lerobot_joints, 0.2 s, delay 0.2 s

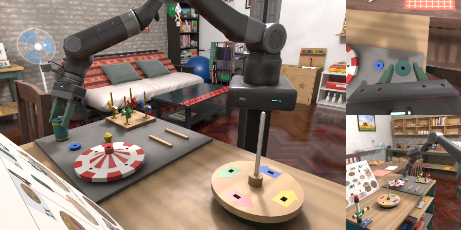R joints 51 73 38 25 46 131, 571 -617 73, 50 -14 -86, -26 -96 0, 54. Torso joints 491. Base. Camera 1096 -72 325, -89 -29 -34, -30 95 -3
{"j1.pos": 50.9, "j2.pos": 72.7, "j3.pos": 38.2, "j4.pos": 24.7, "j5.pos": 45.6, "j6.pos": 130.6, "grip.pos": 49, "t1.pos": 490.6, "forward.pos": 0.0, "left.pos": 0.0, "turn_left.pos": 0.0}

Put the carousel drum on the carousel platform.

{"j1.pos": 50.9, "j2.pos": 72.8, "j3.pos": 38.1, "j4.pos": 24.7, "j5.pos": 45.6, "j6.pos": 130.7, "grip.pos": 29, "t1.pos": 490.5, "forward.pos": 0.0, "left.pos": 0.1, "turn_left.pos": 0.0}
